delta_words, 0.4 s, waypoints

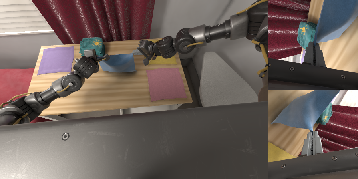R 5 536 471, -69 61 40, -64 -77 6, 2. L -220 548 446, -8 63 77, 7 77 -63, 3. Base. Camera 1616, 0 91 40, 100 0 0

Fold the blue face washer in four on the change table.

R right 4 down 15 near 42 tipaway 0 open 2 L right 5 down 14 near 41 tipnear 1 close 1 B500500500
